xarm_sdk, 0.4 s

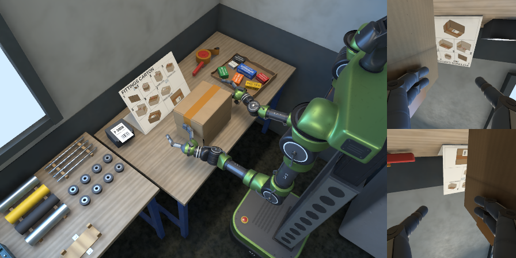R 633 -205 158, 97 25 6, -25 97 -2, 88, tips 0 -54 145, 12 51 147, -12 51 147. L 640 197 159, 96 -28 6, 28 96 2, 87, tips 0 54 145, 12 -51 147, -12 -50 147. Base. Camera 77 825 1368, 34 -47 -82, -80 -60 1
right.set_servo_cartesian([633.2, -205.0, 157.7, -15.6, 86.4, -1.1])
right.set_gripper_position(590)
right.move_thumb(0.0, -54.1, 145.5)
right.move_index(11.5, 50.7, 146.7)
right.move_middle(-11.5, 50.5, 146.7)
left.set_servo_cartesian([640.2, 197.3, 158.6, 19.9, 86.3, 3.7])
left.set_gripper_position(589)
left.move_thumb(0.0, 54.1, 145.4)
left.move_index(11.5, -50.5, 147.1)
left.move_middle(-11.5, -50.4, 147.0)
base.move(0.0, 0.0, 0.0)

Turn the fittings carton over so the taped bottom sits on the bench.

right.set_servo_cartesian([633.5, -202.9, 172.3, 164.3, 72.8, -181.1])
right.set_gripper_position(629)
right.move_thumb(0.0, -54.3, 145.4)
right.move_index(11.5, 55.6, 146.0)
right.move_middle(-11.5, 55.5, 145.9)
left.set_servo_cartesian([640.0, 193.6, 172.8, 194.7, 72.7, 178.1])
left.set_gripper_position(629)
left.move_thumb(0.0, 54.5, 145.4)
left.move_index(11.5, -56.5, 146.1)
left.move_middle(-11.5, -56.4, 146.0)
base.move(0.1, 0.0, 0.0)
